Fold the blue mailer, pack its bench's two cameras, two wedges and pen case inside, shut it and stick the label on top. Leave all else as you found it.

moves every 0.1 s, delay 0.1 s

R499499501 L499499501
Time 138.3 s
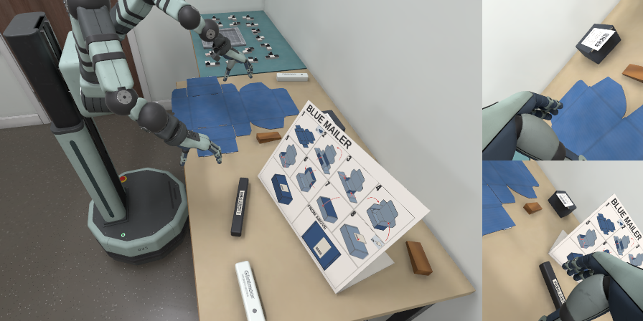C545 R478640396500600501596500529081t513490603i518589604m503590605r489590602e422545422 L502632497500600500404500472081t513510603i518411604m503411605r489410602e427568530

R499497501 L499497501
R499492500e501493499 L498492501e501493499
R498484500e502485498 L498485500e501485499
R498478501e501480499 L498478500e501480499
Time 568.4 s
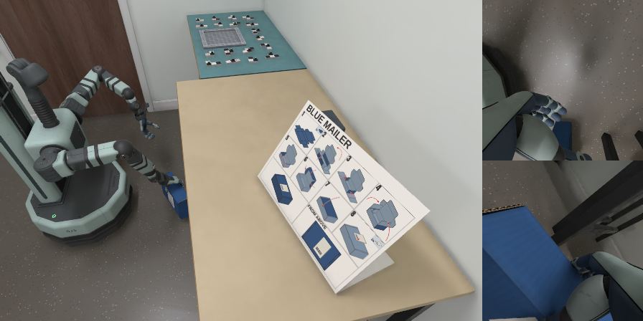C545 R408829524500600500581500559077t514492603i517584606m504579605r489579602e374716485 L373784599582555485556418511060t512497605i518424605m503425606r489424602e298706637

hold
hold
R500497500
R501497501
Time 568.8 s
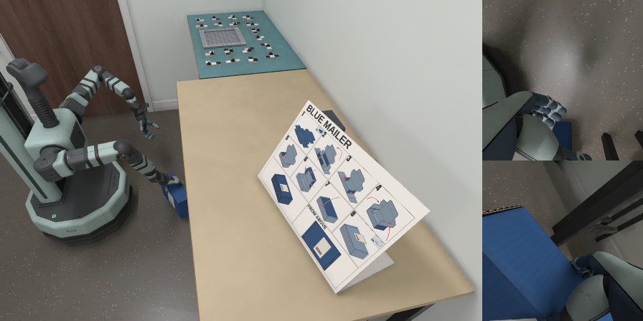C545 R408829524500600500581500559079t513491603i518585605m504579605r489579602e374716485 L373784599582555485556418511060t512497605i518424605m503425606r489424602e298706637

hold
hold
hold
R499493495500507500500
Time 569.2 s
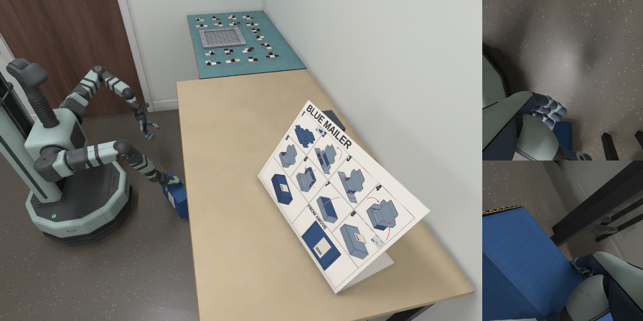C545 R408828525500600500581500559079t512491603i518585605m504579605r489579602e374715485 L373784599582555485556418511060t512497605i518424605m503425606r489424602e298706637

R499488490500515499500
R499485487500518499500
R498486488500518500500
R498486488500518500500
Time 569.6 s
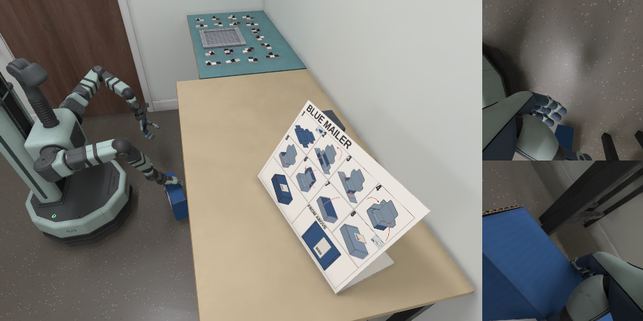C545 R408824520500600500591500541079t512491603i518585606m504579605r489579602e374712485 L373784599582555485556418511060t512497605i518424605m503425606r489424602e298706637

R498486488500517499500e501495496
R498487488500517499500e501496495
R498487488500518500500t499536502m500486499e499495501
R498486488499518500500e498494503
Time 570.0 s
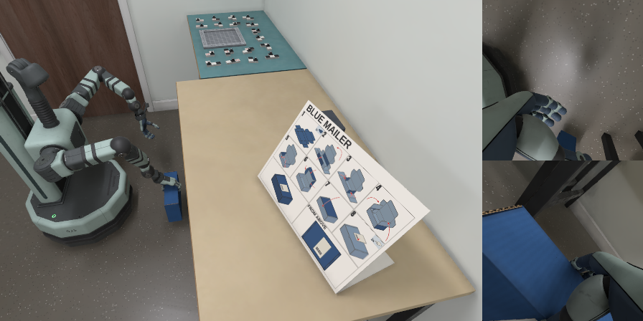C545 R407819515500600501599499515079t512491603i518585606m504579605r489579602e374709483 L373784599582555485556418511060t512497605i518424605m503425606r489424602e298707637

R498487489499517500500
R497488489500517500500
R498488488500517500500
R498488488500517500500
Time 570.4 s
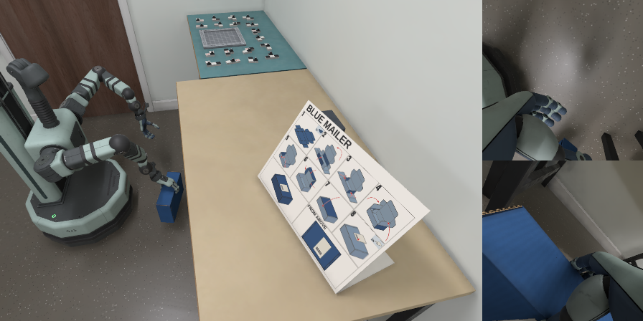C545 R406814510500600500599500489079t512491603i518585606m503579606r489579602e374706484 L373784599582555485556418511060t512497605i518424605m503425606r489424602e298707637

R498489489500518500500
R498489489500517501500
R498490490501516502500
R499490489502516504500
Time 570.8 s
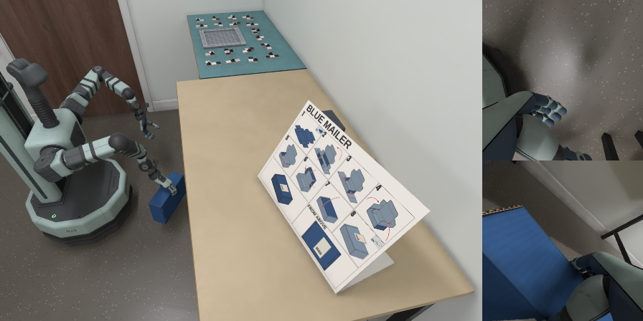C545 R405810505499600501593502463079t512491603i518585606m503579606r489579602e373705484 L373784599582555485556418511060t512497605i518424605m503425606r489424602e298707637

R499491490503516506500
R499491490504516507500
R498491490504515507500
R499491489505515506500t499534502
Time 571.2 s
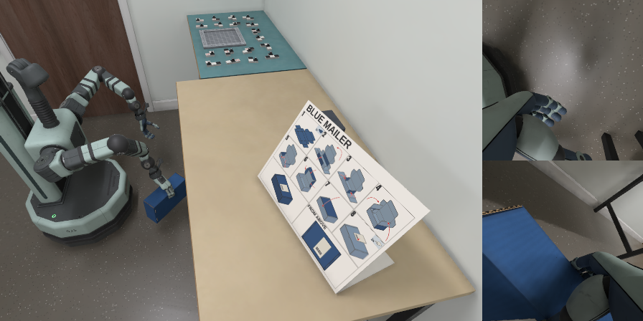C545 R405807501491599507581512442078t512491603i518585606m503579606r489579602e374703480 L373784599582555485556418511060t512497605i518424605m503425606r489424602e298707637

R499492489506515507500
R499493490507514507500
R498493490507514507500
R498493490507515506500
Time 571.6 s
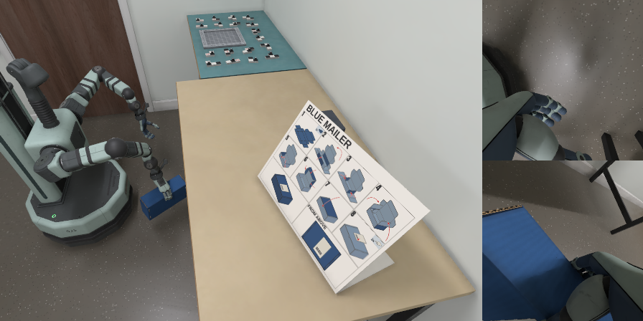C545 R404805497484597519564525428078t512491603i518585606m503579606r489579602e375701471 L373784599582555485556418511060t512497605i518424605m503425606r489424602e298707637

R498493491508515505500
R498493490509514505500
R498494490509514505500
R498494490508515505500
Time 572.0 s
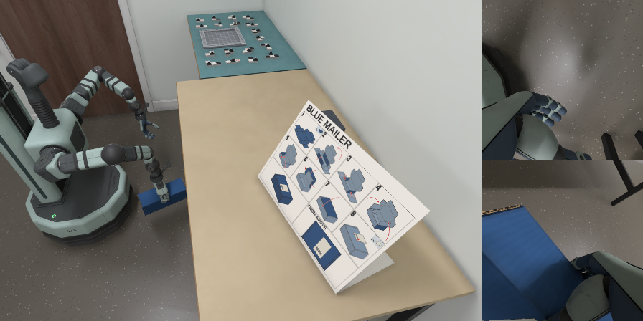C545 R403802493482592535544539419078t512492603i518585605m503579606r489579602e376700461 L373784599582555485556418511060t512497605i518424605m503425606r489424602e298707637

R498494490509515504500
R498495490509514503500
R497495490510514503500e497506471
R497495491510515503500e496508470
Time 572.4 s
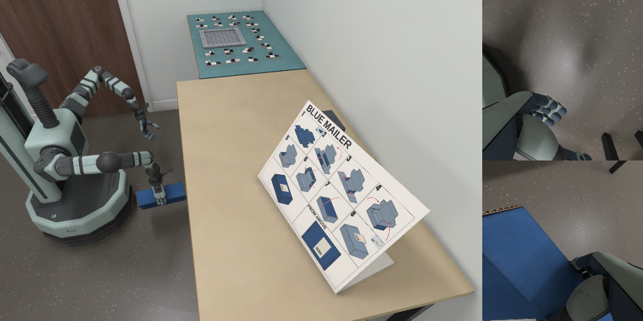C545 R403800490487586550523551417078t512492603i518585605m503579606r489579602e375700450 L373784599582555485556418511060t512497605i518424605m503425606r489424602e298707637

R497496490510515502500e494506471
R497496491510514501500e492505472
R497495491510514500500
R497496491510515500500
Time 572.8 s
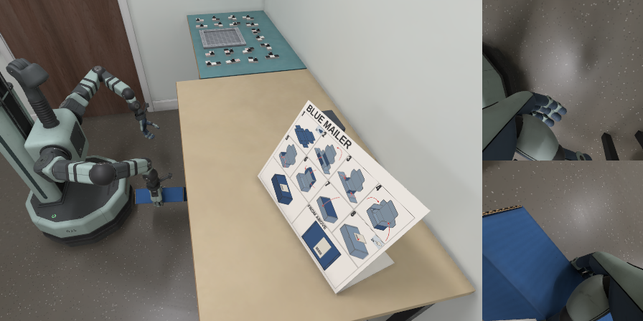C545 R402799486498578563504563423078t512492603i518585605m503579606r489580602e372703437 L373784599582555485556418511060t512497605i518424605m503425606r489424602e298707637

R497496492511515500500
R496497492510514499500t500533502i499480503m501485499r501491501
R496497492510514499500
R496498492510515498500
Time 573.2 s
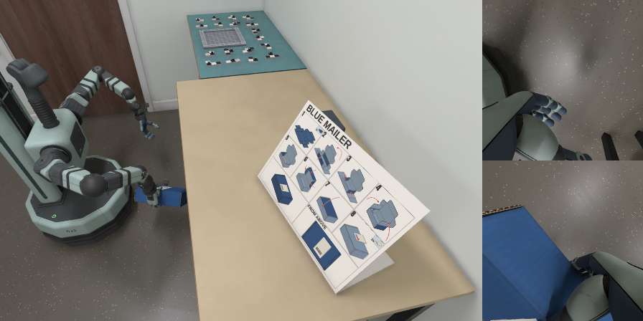C545 R401798483514568572488573433078t512492603i518585605m504579606r489580602e367705425 L373784599582555485556418511060t512497605i518424605m503425606r489424602e298707637

R496498492510515498500
R496498493510514497500
R497498493510514496500t500532502r500492500
R497498493510515495500
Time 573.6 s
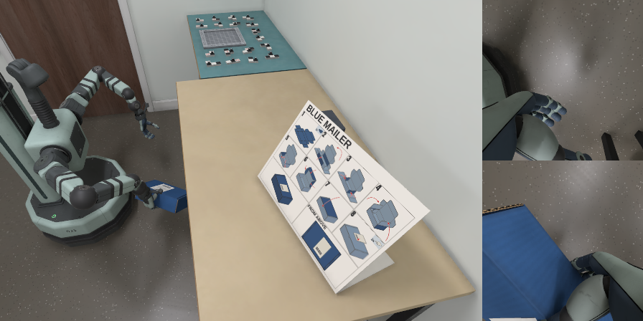C545 R401797479533557576477582448078t512492603i517585605m504580606r490580603e361709414 L373784599582555485556418511060t512497605i518424605m503425606r489424602e298707637

R497498493509515495500
R496498494509515495500
R496499494509514494500
R497500494508514493500
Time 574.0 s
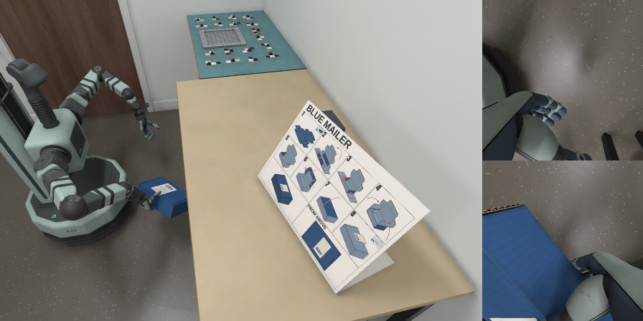C545 R400796476554544572473590465078t513492603i517585605m504579606r489580603e353714405 L373784599582555485556418511060t512497605i518424605m503425606r489424602e298707637

R497500495508515493500
R497499495508515493500
R497500495507514492500
R497500496507514492500
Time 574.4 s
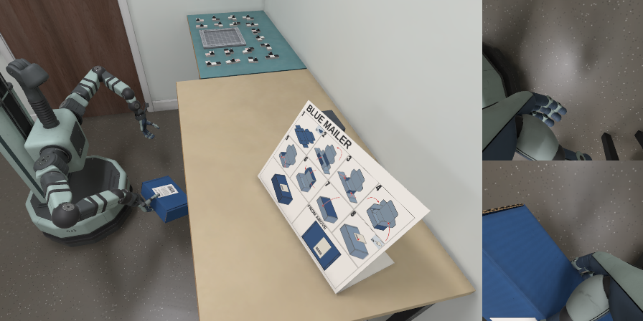C545 R400797473572531562476595480078t513492603i517585605m504580606r489580603e347718400 L373784599582555485556418511060t512497605i518424605m503425606r489424602e298707637

R497500496506515491500
R497500495506515491500
R497500496506514491500
R498500497505514490500
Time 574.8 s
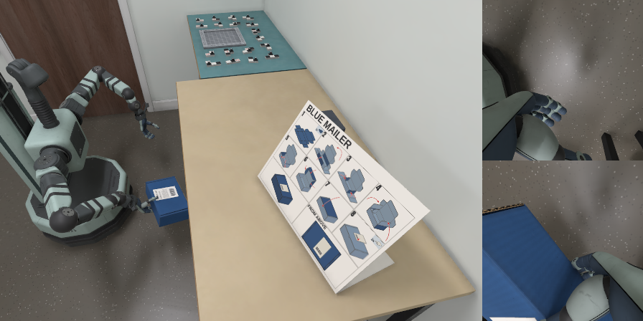C545 R399797470587518545484598492078t513492603i517585605m504580606r489580603e343723398 L373784599582555485556418511060t512497605i518424605m503425606r489424602e298707637

R499500497504515490500
R499499497504515489500
R499499496504514490500e511528513
R500500496503509494500e505523509
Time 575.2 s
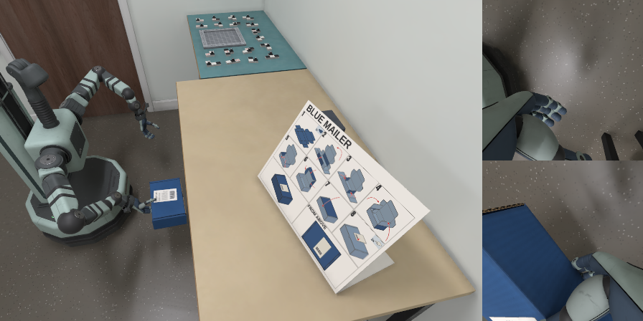C545 R398798468597504525496600499078t513492603i517585605m504580606r489580603e347730401 L373784599582555485556418511060t512497605i518424605m503425606r489424602e298707637

R501498498e502510504
hold
hold
R501498501500500497500
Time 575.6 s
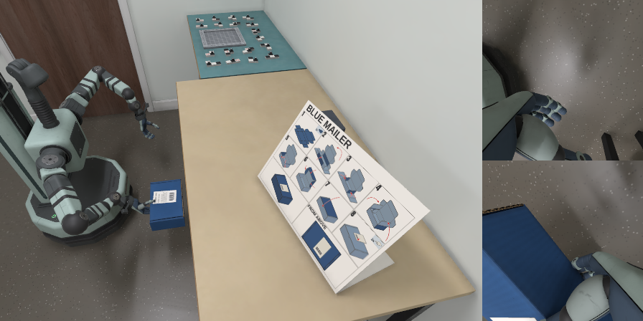C545 R398798467598501520499600501078t513492603i517585605m504580606r489580603e348735403 L373784599582555485556418511060t512497605i518424605m503425606r489424602e298707637

hold
R501497500 L500498500
R502494499e499495499 L500496500e501496500
R501492499e499492499 L499493500e500493500
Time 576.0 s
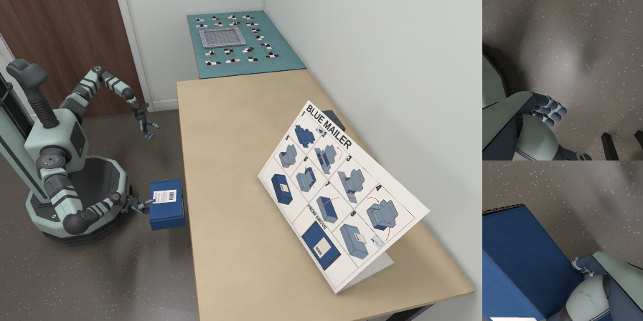C545 R398798467598500520500600500078t513492603i517585605m504580606r489580603e348736403 L373784599582555485556418511060t512497605i518424605m503425606r489424602e298707636

R501489500e500490500 L499490500e501490500
R501486500e500488500 L500487500e501487500
R501482500t498532502i500479503m500484499r501491501e500484500 L500484500e501484500
R501480500e500481500 L499481500e501481500
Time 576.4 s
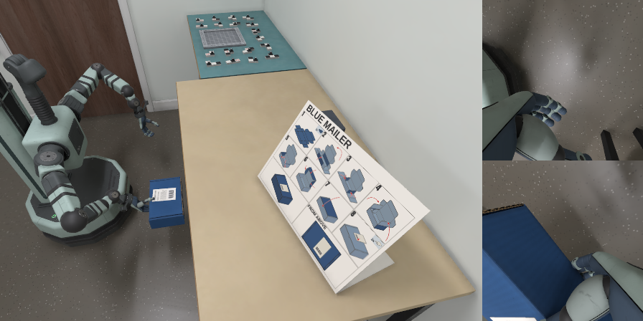C545 R398793467598500520500600500078t513492603i517585605m504580606r489580603e348731403 L373779599582555485556418511060t512497605i518424605m503425606r489424602e298702637

R501477500e501478500 L499478500e501478500
R500475500e500477500 L499476500e500477499
R501471500e499475498 L500473500e500476499
R501473500e498477498 L500474500e500478500
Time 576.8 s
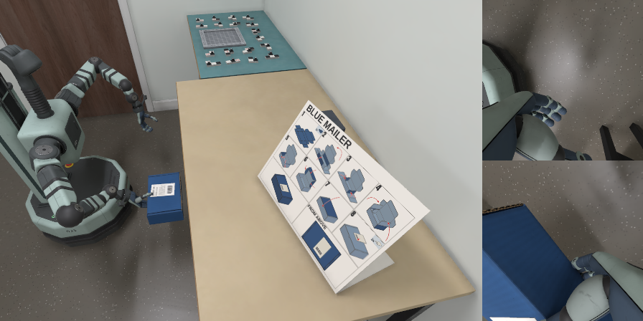C545 R398783467598500520500600500078t512492603i517585606m504580606r490580603e348722403 L373769599583555485556418511060t512497605i518424605m503425606r489424602e298693637

R500476500e499479499 L499477500e500479500
R501478500500500498500e500479500 L499479500e501479500
R501476500e500478500 L499478500e501478500
R501477500e500478500 L499478500e501478500
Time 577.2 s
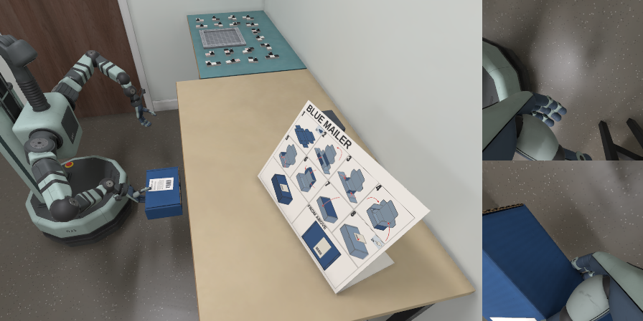C545 R398772467598500520500600500078t512492603i518585606m504580606r490580603e347712403 L373759599582555485556418511060t512497605i518424605m503425606r489424602e298683637

R501475500e500477500 L499476500e501477500
R500475500e500477500 L500476500e501477500
R500476500e500477500 L500477500e501477500
R501476500e500477500 L499477500e501478500
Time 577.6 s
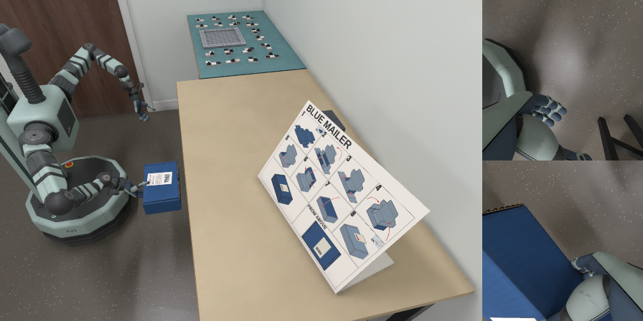C545 R398761467598500520500600500078t512492603i518585606m504580606r490580603e347699403 L373747599582555485556418511060t512497605i518424605m503425606r489424602e298671637

R501476500e500477500 L499477500e501477500
R501475500e500477499 L499477500e501477500
R500477500e500478500 L500478500e501478500
R500476500e500478500 L499478500e501478500
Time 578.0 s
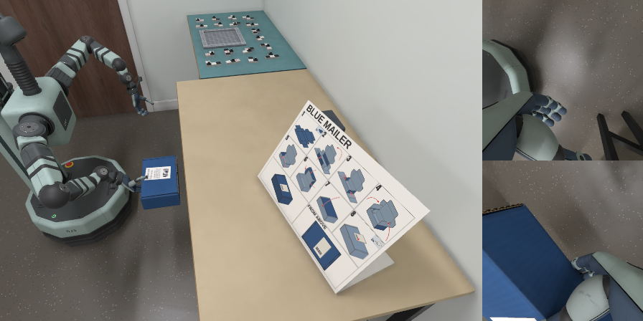C545 R398752467598500520500600500078t512492603i518585606m504580606r490580603e347692402 L373738599582555485556418511060t512497605i518424605m503425606r489424602e298663637

R501477500e500478500 L499478500e501478500
R501477500e500478500 L499477500e501478500
R500476500e500477500 L499477500e501477500
R500475500e500477500 L499476500e501477499
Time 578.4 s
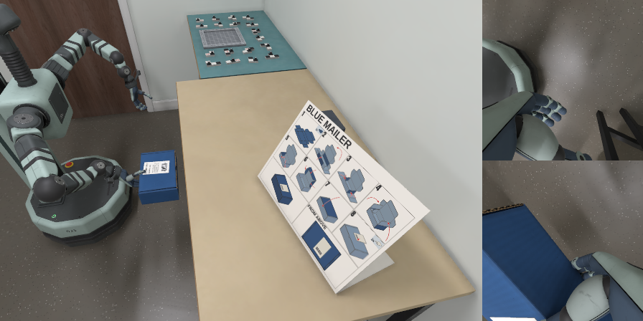C545 R398743467598500520500600500078t512492603i518585606m504580606r490580603e347682403 L373729599582555485556418511060t512497605i518424605m503425606r489424602e298654637

R501477500t499532502i500480503r500492501e500478500 L500478499e502478500
R501477500e500478500 L500478499e502478500
R500475500e500476499 L499476500e501477500
R500475500e500476499 L499476500e500477500
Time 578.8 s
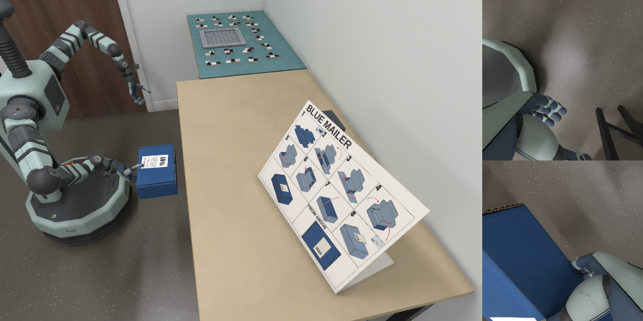C545 R398733467598500520500600500078t512492603i518585605m504580606r489580603e347672403 L373719599582555485556418511060t512497605i518424605m503425606r489424602e298644637

R500478500e500479500 L499479500e501479500
R501478500e500480500 L499480500e501479500
R501478500e500479500 L499479500e501479500
R500477500e500478500 L499478500e501478500
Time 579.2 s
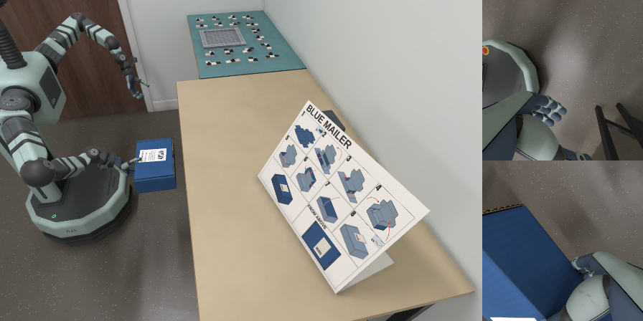C545 R398723467598500520500600500078t512492603i518585605m504580606r489580603e347663403 L373710599582555485556418511060t512497605i518424605m503425606r489424602e298634637

R500475500e500476500 L499476500e501477500
R500476500e500477500 L499476500e501477500
R500476500e500477500 L499477500e501478500
R500476500e500477500 L499477500e501478500
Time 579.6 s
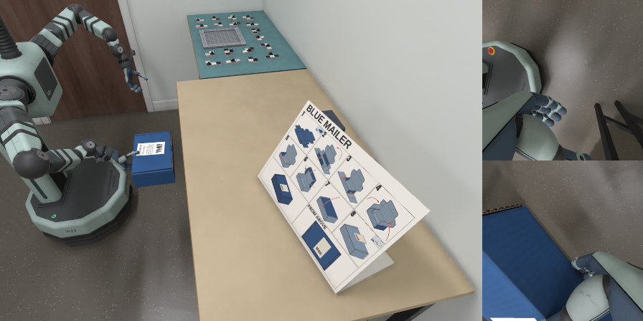C545 R398714467598500520500600500078t512492603i518585605m504580606r489580603e347653403 L373699599582555485556418511060t512497605i518424605m503425606r489424602e298624637

R501475500e500477500 L499477500e501477499
R501477500e500478500 L499478500e501478499
R500479500e501480500 L499480500e502480500
R500482500e502482502 L499483500e502481500
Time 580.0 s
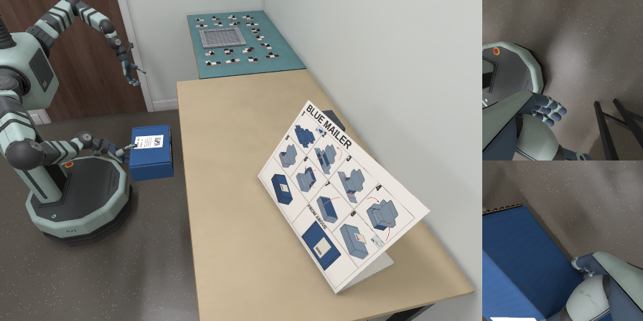C545 R398703467598500520500600500078t512492603i518585605m504580606r489580603e347641403 L373689599582555485556418511060t512497605i518424605m503425606r489424602e298613637

R500485500t500532502m500485499r500493501e502484502 L499486500e503482500
R500488500e501488501 L499489500e501487500
R500491500e501492500 L499492500e501492499
R500494500
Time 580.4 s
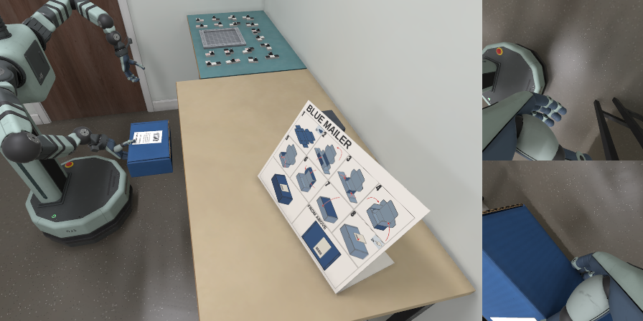C545 R398699467598500520500600500078t512492603i518586605m504580606r489580603e348636403 L373684599582555485556418511060t512497605i518424605m503425606r489424602e298607637

hold
hold
hold
R500496499 L499497500
R500492500e499492499 L499493500e501494500
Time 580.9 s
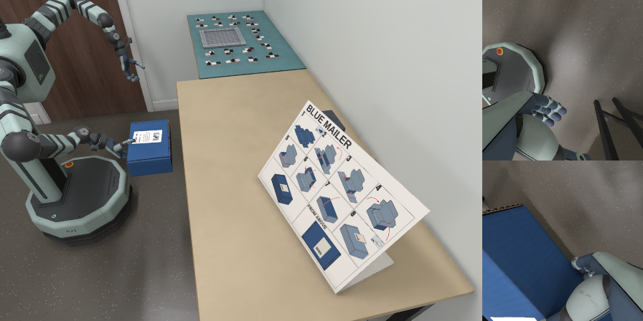C545 R398698467598500520500600500078t513492603i518586605m504580606r489580603e348636403 L373684599582555485556418511060t512497605i518424605m503425606r489424602e298607636

R500486500e499486500 L499487500e501487499
R500481500e500481500 L499482500e502481500
R500476500e500478500 L499477500e501479500
R501471500r500494500e499474498 L499472500e500476500
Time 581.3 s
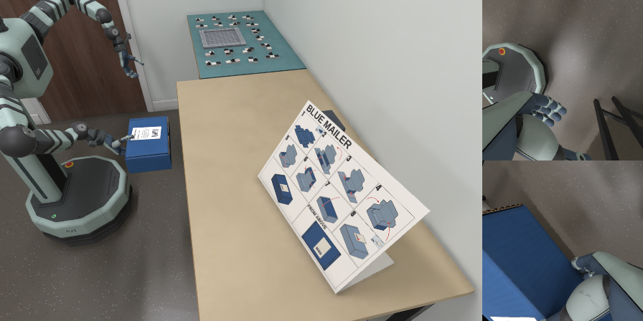C545 R398692467598500520500600500078t513492603i518586605m504580606r489580603e348631403 L373678599583555485556418511060t512497605i518424605m503425606r489424602e298602637

R500471500e498474498 L499473500e500476499
R500475500e499477499 L499476500e501477499
R500478500e500479500 L499479500e501479499
R500479500t500532502r501493501e500481500 L499481500e501481500
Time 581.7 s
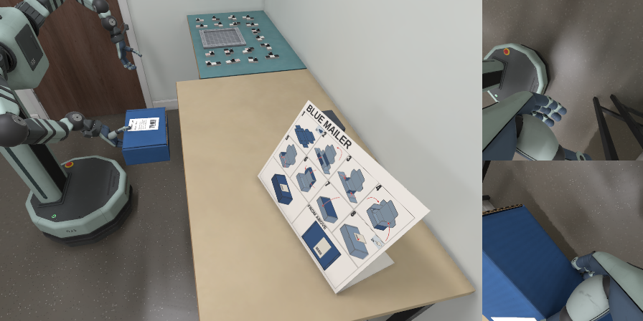C545 R398681467598500520500600500078t512492603i518586605m503580606r489580603e347620403 L373667599583555485556418511060t512497605i518424605m503425606r489424602e298591637

R500479500e500480500 L499480500e501480500
R500478500e500479500 L498479500e501479500
R500476500e500478500 L498477500e501478500
R500476500e500477500 L499476500e501477499
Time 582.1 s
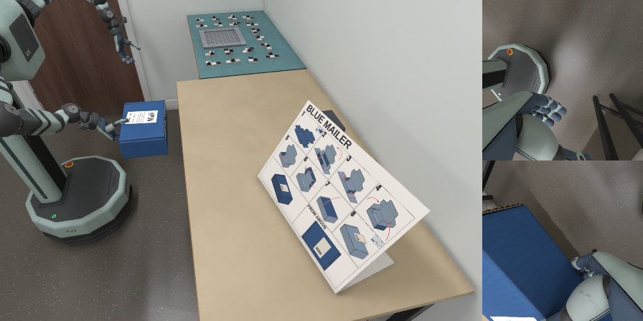C545 R398672467598500520500600500078t513492603i518586605m504580606r490580603e347611403 L373658599582555485556418511060t512497605i518424605m503425606r489424602e298583637

R500478500e500479500 L499478499e502479499
R500478500e500479500 L499479499e502479500
R500476500e500477500 L499478500e501478500
R500477500e501477500 L499478500e501478500
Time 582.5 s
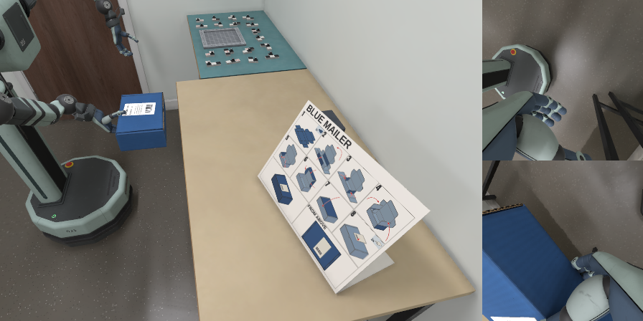C545 R399662467598500520500600500078t513492603i518586605m504580606r490580603e347602403 L373648599582555485556418511060t512497605i518424605m503425606r489424602e298573637

R500481500e501481501 L498482500e502480500
R500486500e502485502 L499487500e503483500
R500492500 Le504491499
R500497500
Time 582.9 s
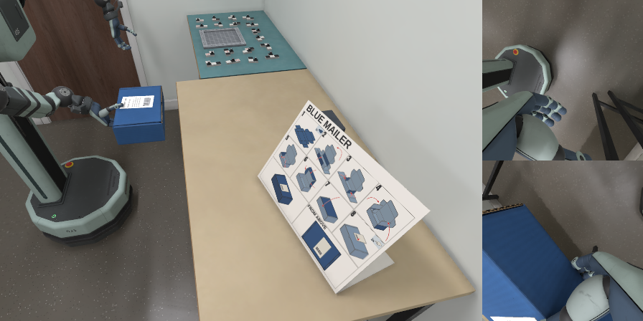C545 R398655467598500520500600500078t513492603i518586605m504580606r490580603e348593403 L373641599582555485556418511060t512497605i518424605m503425606r489424602e298565637

hold
hold
L498498500
hold
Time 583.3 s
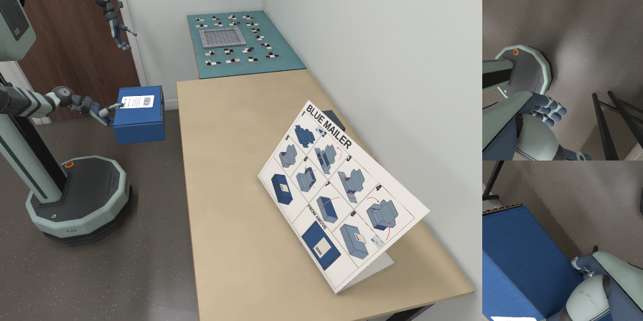C545 R399656467598500520500600500078t513492603i518586605m504580606r490580603e348593403 L373642599582555485556418511060t512497605i518424605m503425606r489424602e298564637

R509498503
R523499507
R531500509
R532500508
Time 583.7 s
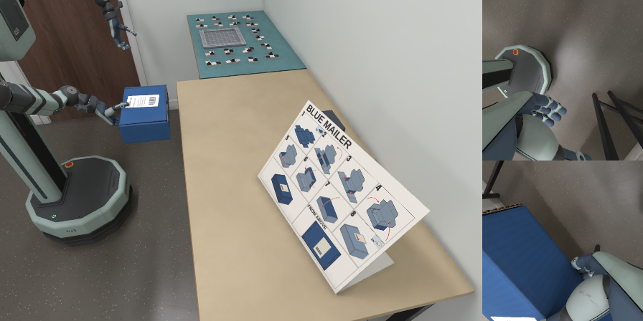C545 R405656469598499520501600500078t512492603i518586605m504580606r490580603e350592405 L373642599583555485556418511060t512497605i518424605m503425606r489424602e298564637

R531499508
R531499508
R530499509
R531499509500500499500
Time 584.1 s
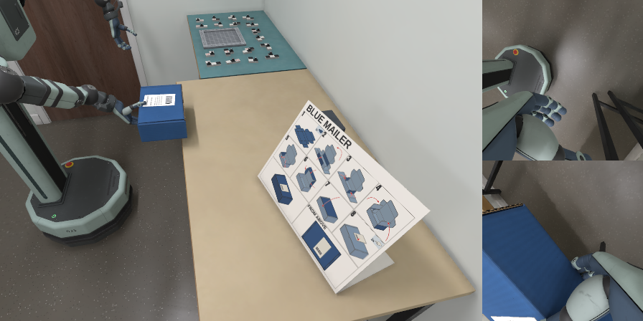C545 R421657473598499520501600500078t513492603i518586605m504580606r490580603e358589411 L373642599582555485556418511060t512497605i518424605m503425606r489424602e298564637

R531500509t501532502i499478503r500494501
R530501508
R529505508
R527511507
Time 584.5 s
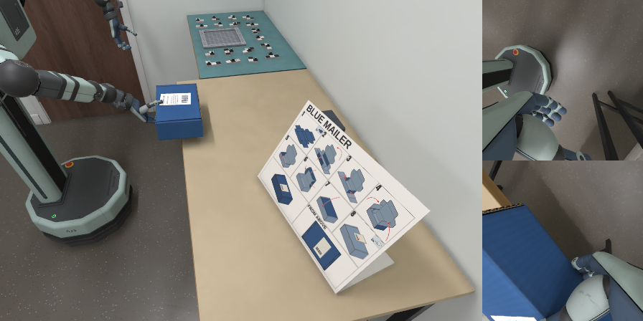C545 R433658476598500520500600500078t513492603i517585606m504580606r490580604e362589417 L373642599582555485556418511060t512497605i518424605m503425606r489424602e298564637

R517512504
R506509501
R499506499
R498506500
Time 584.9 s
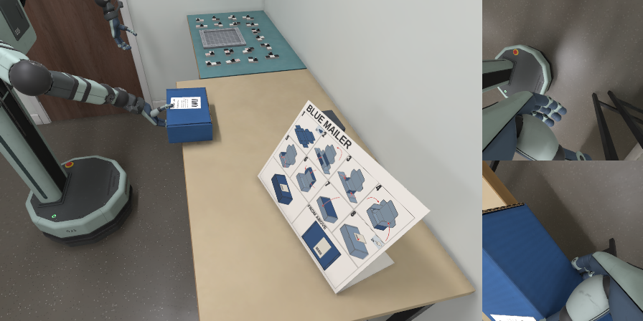C545 R440663478598500520500600500078t513492603i517584606m504580606r490580604e366592423 L373642599582555485556418511060t512497605i518424605m503425606r489424602e298564637

R499507500
R499506500
R499504500
hold
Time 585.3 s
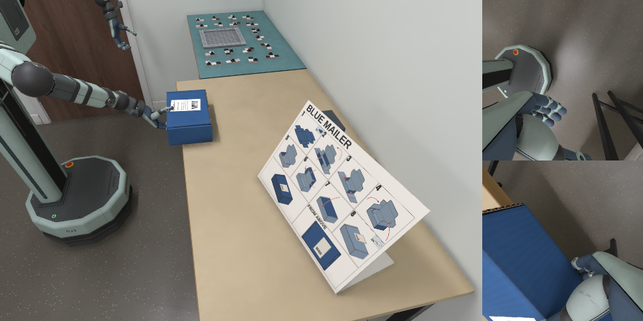C545 R440666478598499520501600500077t513492603i517584606m504580606r490580604e366594425 L373642599583555485556418511060t512497605i518424605m503425606r489424602e298564637

hold
hold
R499501499500500501500t500521503i500487503m500490500r500497500
Rt500505501i500497501m500498500r500499500
Rt500500501i500501500m500501500r500501500
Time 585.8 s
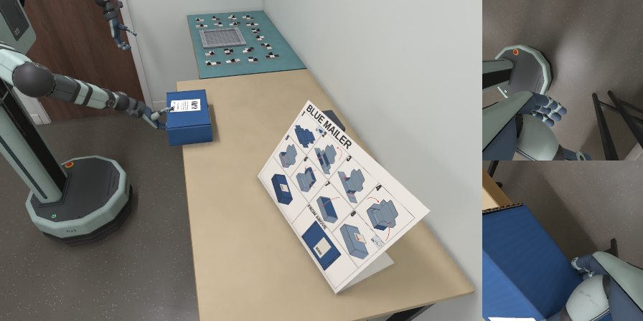C545 R440667478598499520501600500079t512491603i518585605m504579606r490580604e367595425 L373642599582555485556418511060t512497605i518424605m503425606r489424602e298564637

R499499500m500501500
Rt500501501m500501500r500501500
Ri500498500m500501500r500502500
Rt501502501i500501500m500504500r500504500
Rt501501500i500507496m500510498r500509498
